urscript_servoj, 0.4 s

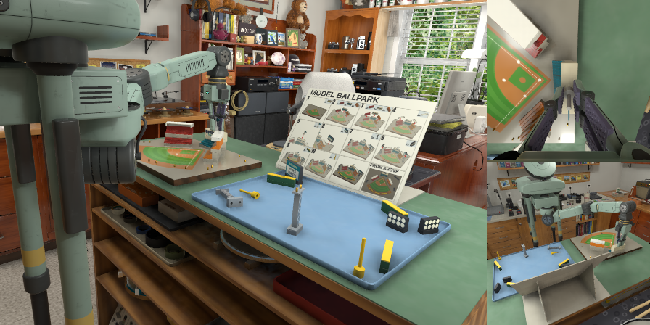R joints -60 107 83 54 80 105 -86, 774 329 108, 0 0 -100, 100 -3 0, 16. Torso joints 608. Base. Camera -66 -699 349, 67 69 -27, 73 -68 5
servoj([-1.0388, 1.8651, 1.4542, 0.9509, 1.3934, 1.8337, -1.4974])
rq_move(222)
set_torso([0.608])
set_base([0.000, 0.000, 0.0000])

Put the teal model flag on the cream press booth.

servoj([-1.0370, 1.8689, 1.4532, 0.9462, 1.3920, 1.8373, -1.4953])
rq_move(190)
set_base([0.000, 0.000, -0.0001])
